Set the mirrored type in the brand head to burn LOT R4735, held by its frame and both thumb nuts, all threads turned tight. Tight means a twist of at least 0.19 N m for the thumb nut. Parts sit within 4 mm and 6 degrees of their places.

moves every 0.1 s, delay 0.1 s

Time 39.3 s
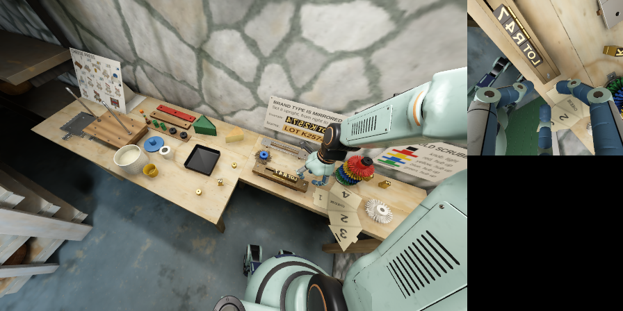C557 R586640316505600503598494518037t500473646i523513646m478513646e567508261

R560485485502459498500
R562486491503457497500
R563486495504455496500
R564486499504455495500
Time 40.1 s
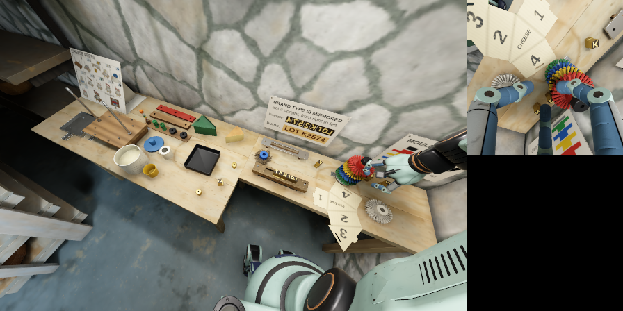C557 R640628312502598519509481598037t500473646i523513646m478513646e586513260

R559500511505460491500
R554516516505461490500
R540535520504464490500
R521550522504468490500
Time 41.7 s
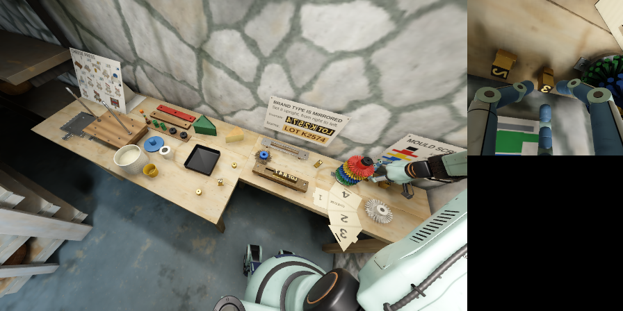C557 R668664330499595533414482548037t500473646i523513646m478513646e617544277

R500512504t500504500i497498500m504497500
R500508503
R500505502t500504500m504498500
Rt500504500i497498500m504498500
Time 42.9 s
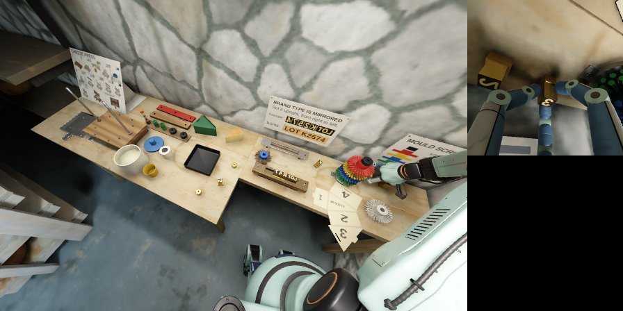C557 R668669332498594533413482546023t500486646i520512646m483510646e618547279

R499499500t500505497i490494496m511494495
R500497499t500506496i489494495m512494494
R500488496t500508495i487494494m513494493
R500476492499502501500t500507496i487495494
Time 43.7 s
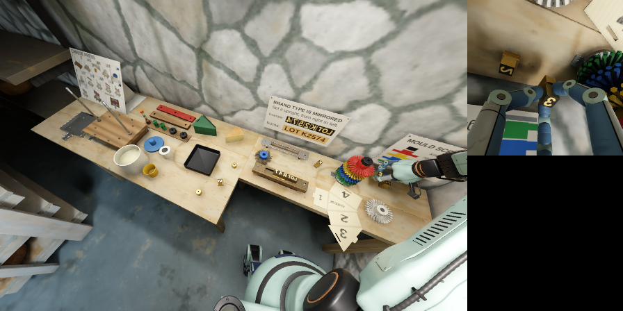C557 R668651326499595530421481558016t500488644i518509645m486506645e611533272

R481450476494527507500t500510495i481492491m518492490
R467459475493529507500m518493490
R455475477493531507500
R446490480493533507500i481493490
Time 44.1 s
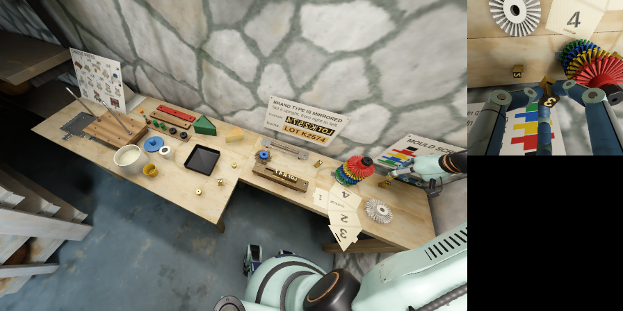C557 R658632315501597522453481586015t500489644i518509645m486506645e596518264

R441500482493535506500
R440503482493536505500
R441504483493537505500
R439505484493538504500
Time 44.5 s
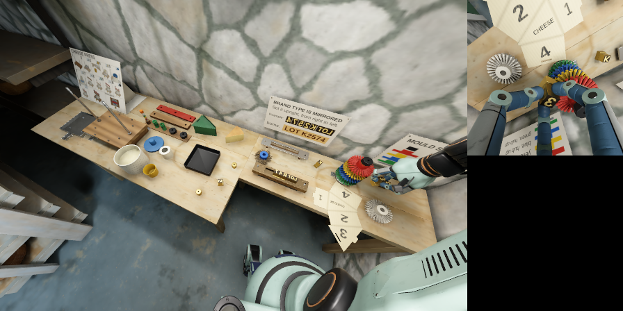C557 R633632307503599512505488599015t500489644i518509645m486506645e580510258

R440505488493538502500
R439506491493539502500
R438506497494540501500
R440506503494539499500t500508496m519494490
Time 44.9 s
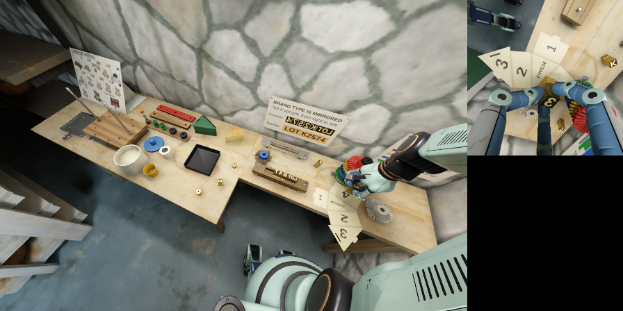C557 R607634301504600501558497581014t500489644i518509645m486506645e569506254

R440506510494538498500
R440506517495537497500
R443506525495536497500
R447506532496535496500
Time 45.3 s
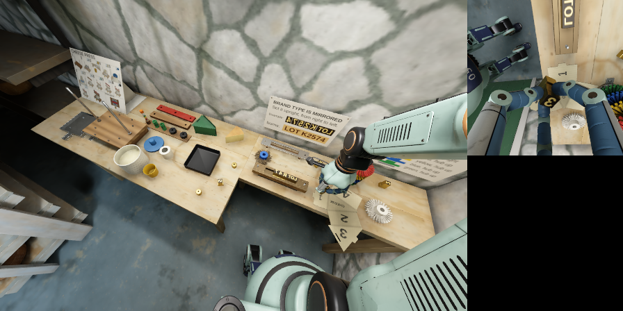C557 R582637305507599490592498538015t500489644i518509645m486506645e563508260

R450506538496533496500
R452507542496532495500
R454510543497529495500
R456514542498526495500i480492489m520495490
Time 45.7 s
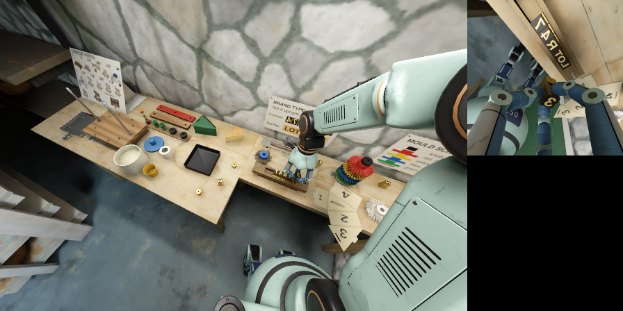C557 R561639321508598480599490491015t500489644i518509645m486506645e557516276

R463523536498522495500
R473530527498517496500
R484530516499511498500m520495489
R493526507500507499500
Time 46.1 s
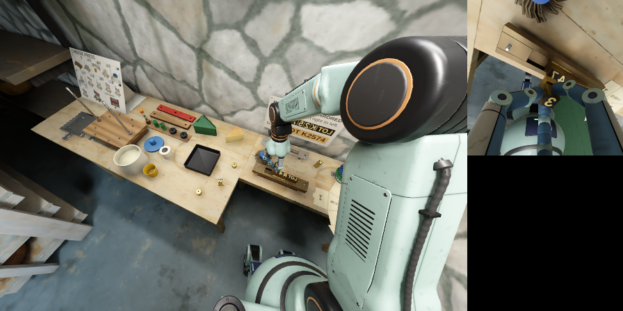C557 R546650334508596474591482463015t500489644i518509645m486506645e551528292

R498515502
Rt500507496
hold
hold
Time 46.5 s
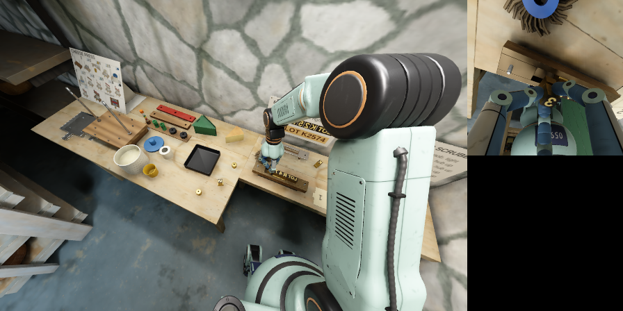C557 R545655335508596474590482459015t500489644i518509645m486507645e550530294

R501501499507497496500
R501502498513495492500
R500502496515496492500
R499503496514498493500t500507497
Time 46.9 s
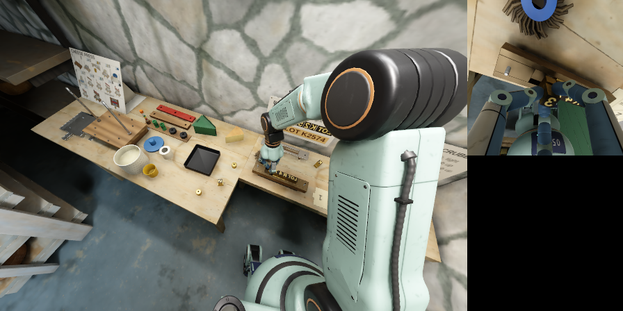C557 R546656335515598487590481461015t500489644i518509645m486507645e548526290

R499504498509500496500i479493488
R499505499504500499500
R499503498
R499501496499500500500
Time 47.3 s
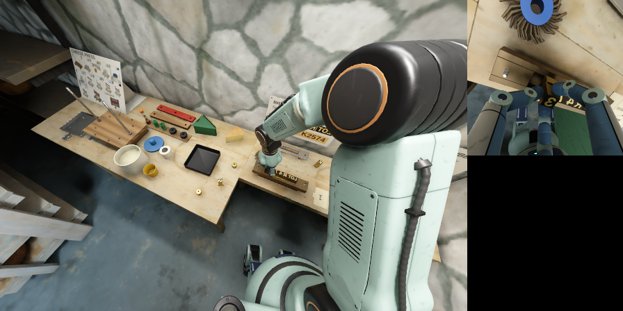C557 R545658334520598498590481460015t500489644i518509645m486507645e547525288

R500501498495500501500
R501502501493500503500
R502504502493500504500
R503506502494500503500
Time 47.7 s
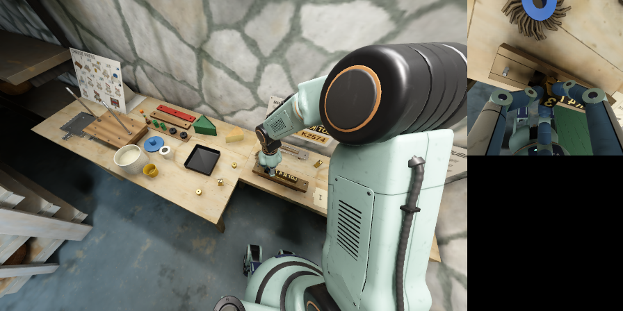C557 R545659334517598491590481461015t500489644i518509645m486507645e548527290

R504507502495500502500
R504506501496500502500m521495488
R503504500
R502502500t500506497i478493488
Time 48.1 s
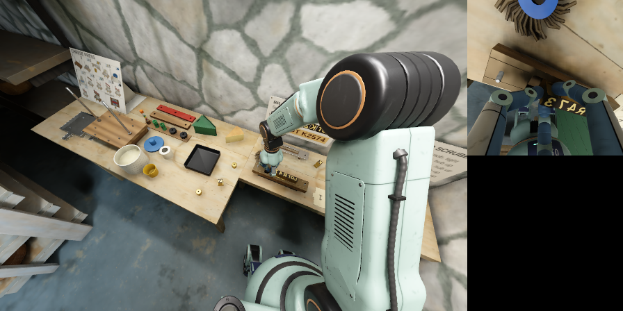C557 R547662334514598484591481462015t500489644i518509645m486507645e549530294

Rm521495489
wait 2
Rt500503498i488496495m511497495
Rt500501500i499500500m501500500
Rt500498500i502501500m498501500
Rt500496500i503503500m497503500
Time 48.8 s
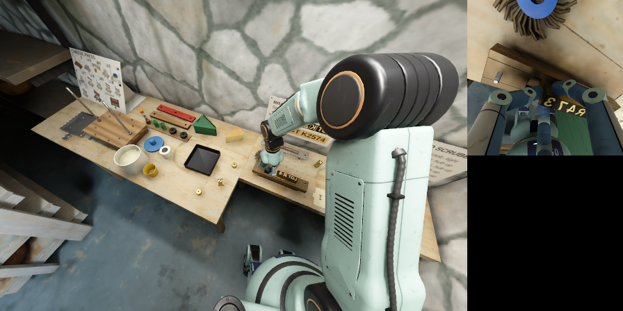C557 R547662334514598484591481462018t500488645i519509646m485506646e549530294

Rt500489500i506505500m494505500
Rt500487501i507506501m493506501
Rt500491501i503503501m495504501
Rt500496501i499500501
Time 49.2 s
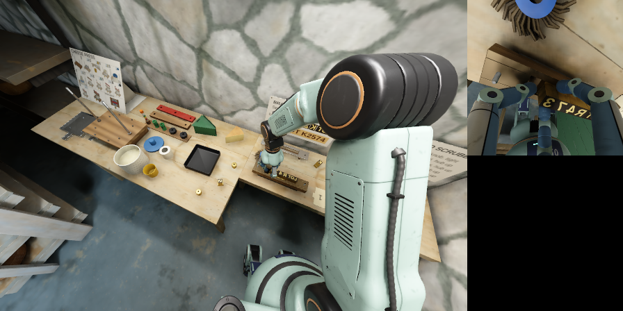C557 R547662334514598484591481462036t500476645i525514646m478512646e549530294

R499499501
R498495501t500498501
R497490502
R497486502
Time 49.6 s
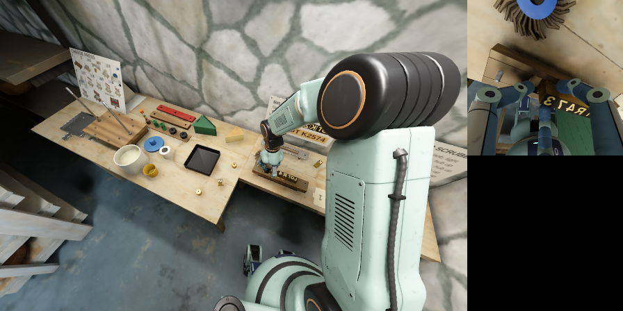C557 R547660335514598485591481462036t500474646i523513647m478512646e549529293

R495483502t500496500i503502500m496503500
R489483501500499500500
R479486498499492501500
R468491495499480504500
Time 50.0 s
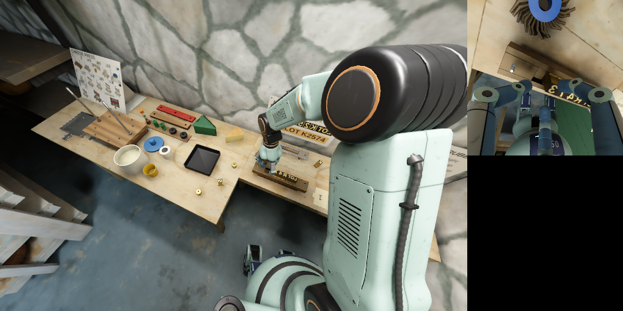C557 R541653335514598485593481467043t500470646i525515647m474515646e547526289

R462497493498469507500
R462501492498463508500
R464502492498461508500
R467503492499461508500
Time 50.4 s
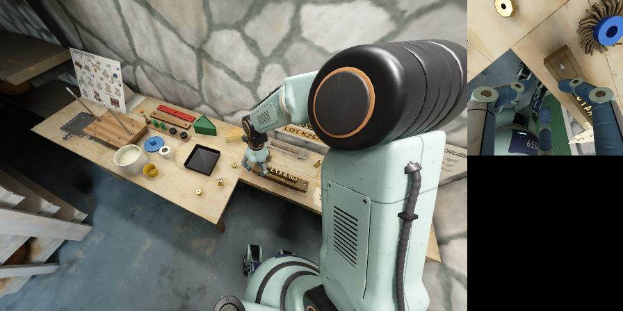C557 R525652331511599489598491519044t500470646i526515647m474515646e541524286

R469504493499460507500
R469504493499459507500
R470504493500460506500
R470503493501460506500
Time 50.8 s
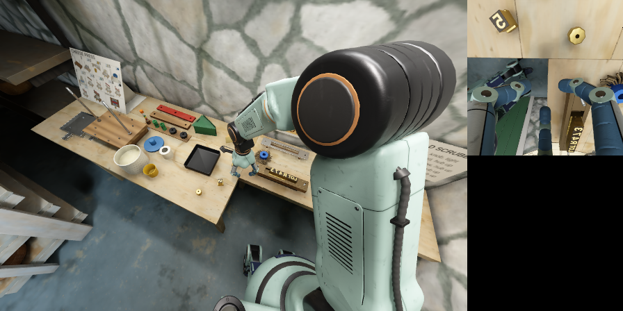C557 R512654328507600494570500571044t500470646i526515647m474515646e535524284

R468504493501459506500
R466505492501459505500
R466507492501461504500
R466509492502465503500
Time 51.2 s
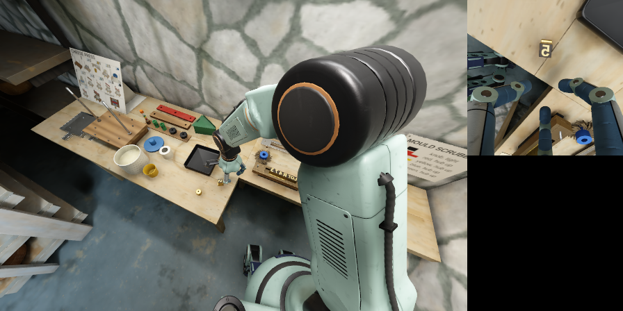C557 R497656325503600498517502599044t500470646i526515647m474515646e529526283

R470511494502472503500
R479514495501482502500
R488512497500490501500
R496506499
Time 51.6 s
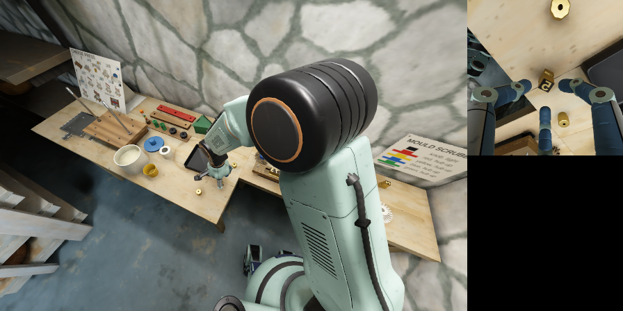C557 R488662322500600500486500599044t500470646i526515647m474515646e523529284

R499501500
hold
hold
R501507500500502500500
R502513500500503500500t500504500i495497500m504498500
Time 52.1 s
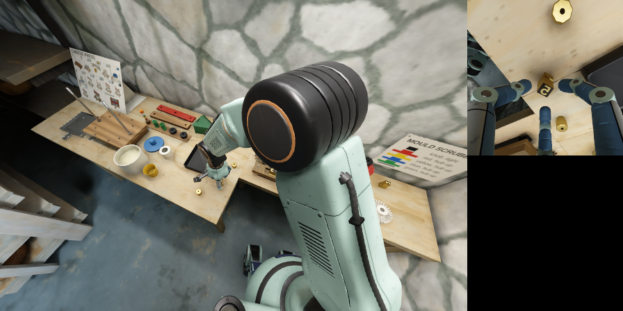C557 R487662323500600500487500599044t500470646i526515647m474515646e522530285

R501515500
R501514500t500504500
R500510500t500504500i495497500m504498500
R500505500t500504500i495497500m503498500
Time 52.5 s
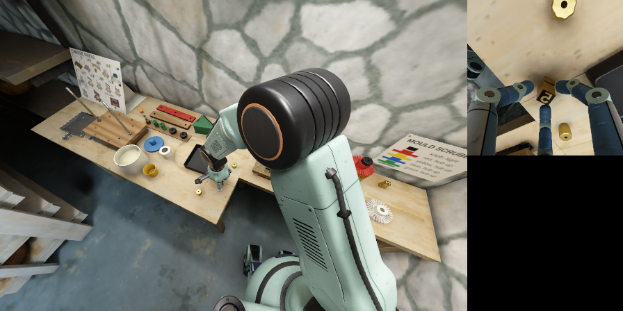C557 R488668322500600500489500599035t500474646i521512647m477513646e521533287

Rt500504500i495497500m503498500
Rt500504500i495497499m503498500
R500500500t500504500i497499499m504498500
Rt500504500i500500499m504498500
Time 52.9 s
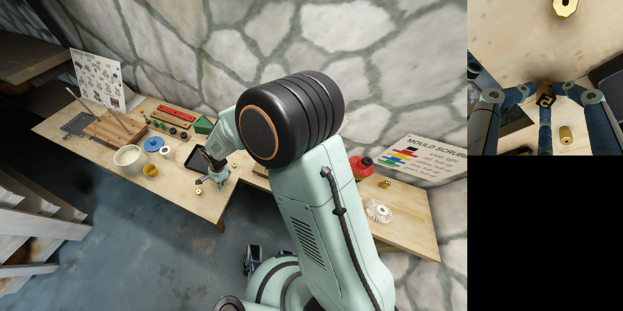C557 R488669322500600500489500599025t500480646i516509647m481511646e521534288

Rt500504500i500501500m499500500
Rt500504500
Rt500504500
Rt500502500
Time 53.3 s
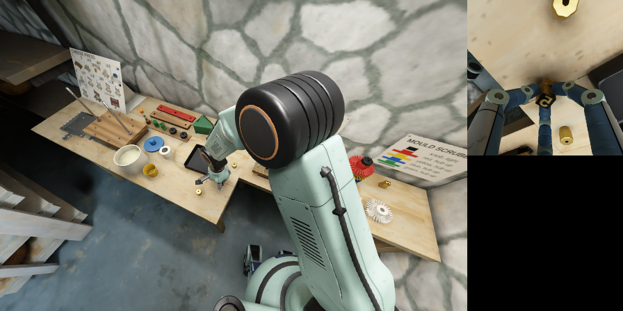C557 R488669322500600500489500599023t500484646i517510647m481511647e520534288

R501499501500501500500t500503499i494496498m506497498
R506490504500503500500t500505497i490494495m511494496
R512481508501506500500t500506497
R523477515501518500500t500506496i489495494m510495495
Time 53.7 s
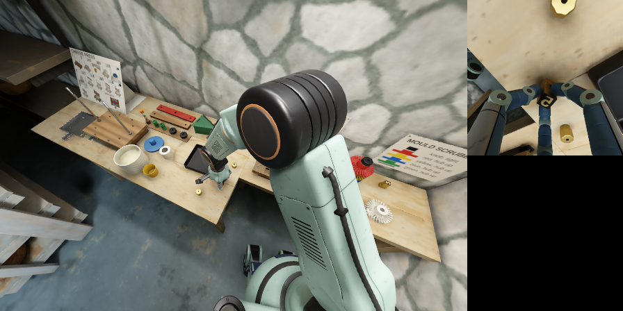C557 R490666324500600500492500600018t500487645i515508646m482509646e523531286

R533476521501531500500t500507496i488495494m512494494
R538478523501540500500t500508496i486494493m514493493
R537482521502543500500t500509495i484493491m516493491
R537484516502545500500t500510495i482492490m518492490
